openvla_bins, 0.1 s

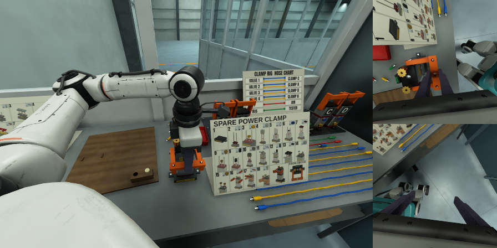R 363 240 31, 0 81 59, 81 35 -48, 128. L 4 126 423, 0 81 59, 13 58 -80, 24. Base. Head 36 36. Camera 540, 0 -81 -59

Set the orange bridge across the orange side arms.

128 128 128 128 128 128 255 128 128 128 128 128 128 69 128 128 128 128 128
